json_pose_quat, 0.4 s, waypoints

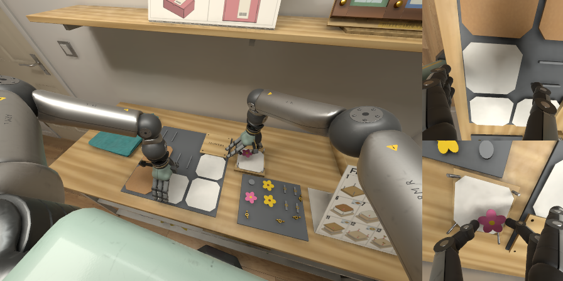R 618 7 82, 0 -1 -100, -41 91 -1, 47, tips 0 -34 145, 23 98 133, 0 31 146, -23 96 135. L 359 297 73, 0 0 -100, 100 7 0, 126, tips 0 81 142, 23 -80 143, 0 -80 144, -23 -79 143. Base. Head 19 49. Camera 130 28 690, 62 21 -75, 32 -95 0
{"right": {"position": [0.618, 0.007, 0.082], "rotation": [0.001, -0.208, 0.978, -0.004], "gripper": 0.047, "thumb": [0.000, -0.034, 0.145], "index": [0.023, 0.098, 0.133], "middle": [0.000, 0.031, 0.146], "ring": [-0.023, 0.096, 0.135]}, "left": {"position": [0.359, 0.297, 0.073], "rotation": [0.001, -0.683, -0.730, -0.001], "gripper": 0.126, "thumb": [0.000, 0.081, 0.142], "index": [0.023, -0.080, 0.143], "middle": [0.000, -0.080, 0.144], "ring": [-0.023, -0.079, 0.143]}, "base": [0.000, 0.000, 0.000], "head": [0.329, 0.850]}

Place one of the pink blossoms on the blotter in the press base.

{"right": {"position": [0.619, 0.012, 0.057], "rotation": [-0.002, -0.196, 0.980, -0.022], "gripper": 0.032, "thumb": [0.000, -0.033, 0.145], "index": [0.023, 0.099, 0.133], "middle": [0.000, 0.028, 0.146], "ring": [-0.023, 0.099, 0.132]}, "left": {"thumb": [0.000, 0.082, 0.141], "ring": [-0.023, -0.080, 0.143]}}
